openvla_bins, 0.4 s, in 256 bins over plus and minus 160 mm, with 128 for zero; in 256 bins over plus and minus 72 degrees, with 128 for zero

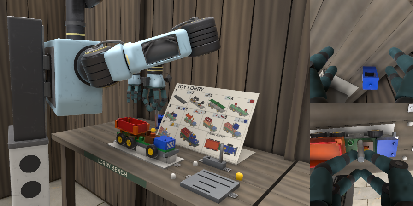R -4 20 988, -3 99 17, 69 14 -71, 7, tips 19 -12 130, 19 11 131, -19 5 130, -19 -7 130. L -114 -21 1373, -4 98 18, 11 -17 98, 87, tips 18 52 131, 19 -52 131, -19 -51 131, -19 52 132. Base. Camera 389, 4 -98 -18

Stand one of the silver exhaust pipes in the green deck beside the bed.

116 149 136 128 127 128 0 128 128 128 128 128 128 128 128 128 128 128 128 128 128 128 128 128 128 199 128 128 128 128 128 128 128 128 128 128 128 128 128 128 128
